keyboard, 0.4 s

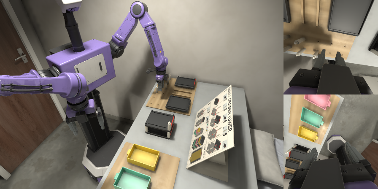R -243 494 432, 0 100 0, -97 0 -24, 94. L 92 709 972, 0 100 -1, -37 0 -93, 36. Base. Camera 821, -4 62 79, 100 7 0

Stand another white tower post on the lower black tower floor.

L> a17 f9 w50
